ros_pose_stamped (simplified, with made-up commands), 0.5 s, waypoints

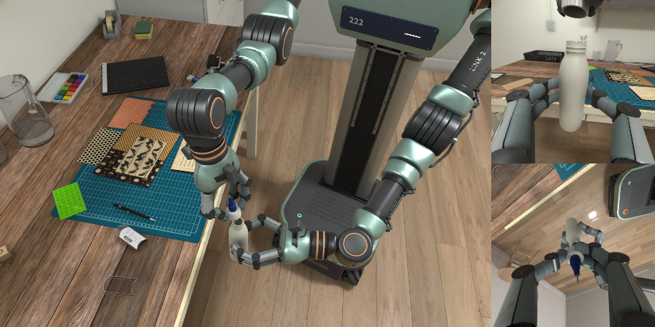R 690 -108 230, -3 19 -98, -98 16 6, 15, tips 0 -17 144, 12 11 145, -12 20 147. L 683 -91 121, 37 -93 -7, -93 -37 0, 32, tips 0 24 145, 12 -25 146, -12 -25 146. Camera 1040 124 833, -58 -33 -75, -49 87 0
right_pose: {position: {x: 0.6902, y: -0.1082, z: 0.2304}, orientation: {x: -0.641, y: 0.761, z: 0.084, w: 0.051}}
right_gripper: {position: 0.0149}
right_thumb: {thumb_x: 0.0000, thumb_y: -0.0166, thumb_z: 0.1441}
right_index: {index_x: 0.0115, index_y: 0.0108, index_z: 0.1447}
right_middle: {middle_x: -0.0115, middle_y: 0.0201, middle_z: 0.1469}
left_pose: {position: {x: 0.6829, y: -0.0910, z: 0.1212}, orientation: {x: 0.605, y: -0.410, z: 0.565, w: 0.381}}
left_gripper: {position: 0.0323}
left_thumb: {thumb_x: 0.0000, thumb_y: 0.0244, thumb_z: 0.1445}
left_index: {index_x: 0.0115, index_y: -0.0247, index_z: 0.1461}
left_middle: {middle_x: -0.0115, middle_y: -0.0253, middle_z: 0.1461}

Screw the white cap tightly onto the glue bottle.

right_pose: {position: {x: 0.6914, y: -0.1043, z: 0.2159}, orientation: {x: -0.650, y: 0.753, z: 0.091, w: 0.045}}
right_gripper: {position: 0.0002}
right_thumb: {thumb_x: 0.0000, thumb_y: 0.0044, thumb_z: 0.1341}
right_index: {index_x: 0.0115, index_y: 0.0040, index_z: 0.1415}
right_middle: {middle_x: -0.0115, middle_y: -0.0061, middle_z: 0.1347}
left_pose: {position: {x: 0.6828, y: -0.0910, z: 0.1215}, orientation: {x: 0.605, y: -0.410, z: 0.566, w: 0.382}}
left_gripper: {position: 0.0178}
left_thumb: {thumb_x: 0.0000, thumb_y: -0.0086, thumb_z: 0.1285}
left_index: {index_x: 0.0115, index_y: 0.0031, index_z: 0.1353}
left_middle: {middle_x: -0.0115, middle_y: 0.0034, middle_z: 0.1353}
